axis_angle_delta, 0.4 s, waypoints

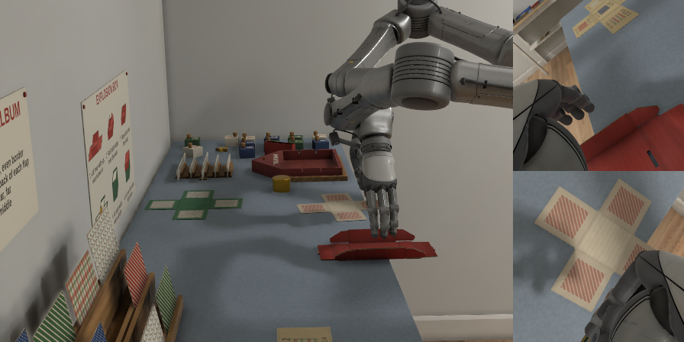R 528 -182 91, -2 66 -75, 1 -75 -66, 0, tips 22 47 87, 19 51 134, 7 47 80, -11 43 72. L 532 20 64, 0 1 -100, 3 -100 -1, 104, tips 7 23 126, 25 -125 127, 7 -126 127, -11 -126 123. Base. Camera 736 1537 591, 2 -97 -26, -100 -2 -3

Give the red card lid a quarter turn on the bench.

right position: -0.1 0.0 -0.1; rotation: -0.23 -0.87 0.44 0.4; thumb: 0.0 0.1 0.1; index: 0.0 0.1 0.0; middle: 0.0 0.0 0.0; ring: 0.0 0.0 0.0
left position: 0.2 -0.2 -2.2; thumb: 0.0 0.1 0.0; middle: 0.0 0.0 0.0; ring: 0.0 0.0 0.0
base: 0.0 0.0 0.0
